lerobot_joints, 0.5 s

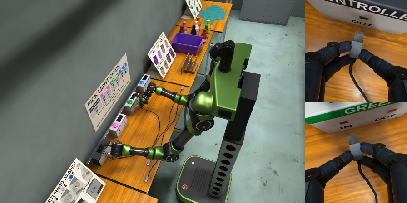R joints -10 17 96 30 -80 101, 651 -88 73, 41 -9 -91, -12 -99 4, 8, tips 0 -12 144, 12 14 146, -12 13 146. L joints 26 21 89 44 -97 75, 636 397 67, 40 9 -91, 18 -98 -2, 8, tips 0 12 144, 12 -14 146, -12 -12 146. Torso joints 688. Base. Camera -40 1027 1498, 31 -61 -73, -92 -40 -6
{"right_j1.pos": -9.8, "right_j2.pos": 16.7, "right_j3.pos": 96.1, "right_j4.pos": 30.3, "right_j5.pos": -80.1, "right_j6.pos": 101.0, "right_grip.pos": 7, "right_thumb_x.pos": 0.0, "right_thumb_y.pos": -12.1, "right_thumb_z.pos": 143.7, "right_index_x.pos": 11.5, "right_index_y.pos": 13.7, "right_index_z.pos": 146.1, "right_middle_x.pos": -11.5, "right_middle_y.pos": 12.8, "right_middle_z.pos": 146.0, "left_j1.pos": 26.3, "left_j2.pos": 20.6, "left_j3.pos": 89.5, "left_j4.pos": 44.1, "left_j5.pos": -96.7, "left_j6.pos": 75.3, "left_grip.pos": 6, "left_thumb_x.pos": 0.0, "left_thumb_y.pos": 12.1, "left_thumb_z.pos": 143.6, "left_index_x.pos": 11.5, "left_index_y.pos": -13.8, "left_index_z.pos": 146.4, "left_middle_x.pos": -11.5, "left_middle_y.pos": -12.0, "left_middle_z.pos": 145.8, "t1.pos": 688.0, "forward.pos": 0.0, "left.pos": 0.0, "turn_left.pos": 0.0}

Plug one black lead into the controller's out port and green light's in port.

{"right_j1.pos": -10.5, "right_j2.pos": 16.7, "right_j3.pos": 94.0, "right_j4.pos": 30.9, "right_j5.pos": -77.7, "right_j6.pos": 99.9, "right_grip.pos": 0, "right_thumb_x.pos": 0.0, "right_thumb_y.pos": 3.9, "right_thumb_z.pos": 136.7, "right_index_x.pos": 11.5, "right_index_y.pos": -3.3, "right_index_z.pos": 139.1, "right_middle_x.pos": -11.5, "right_middle_y.pos": -2.2, "right_middle_z.pos": 139.0, "left_j1.pos": 26.2, "left_j2.pos": 21.4, "left_j3.pos": 87.2, "left_j4.pos": 44.0, "left_j5.pos": -95.7, "left_j6.pos": 74.2, "left_grip.pos": 0, "left_thumb_x.pos": 0.0, "left_thumb_y.pos": -5.2, "left_thumb_z.pos": 135.4, "left_index_x.pos": 11.5, "left_index_y.pos": 3.1, "left_index_z.pos": 139.6, "left_middle_x.pos": -11.5, "left_middle_y.pos": 2.4, "left_middle_z.pos": 139.6, "t1.pos": 688.0, "forward.pos": 0.0, "left.pos": 0.1, "turn_left.pos": 0.0}
